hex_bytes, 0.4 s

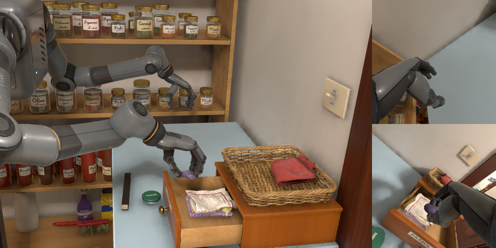R 19 496 943, 23 97 5, 94 -23 26, 25, tips 17 27 123, 25 66 124, 6 71 124, -14 65 121. L -2 504 1508, 0 100 -1, -96 0 -28, 62, tips 17 -7 123, 27 -86 124, 6 -86 125, -16 -86 121. Base. Camera 630, 1 36 93, 100 -4 0

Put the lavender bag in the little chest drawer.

83398494D799803846E9E80180C7FF7FE7F28008007ED7F98017F18018008008008008008005A0800800800800800800800800800800800800800800800
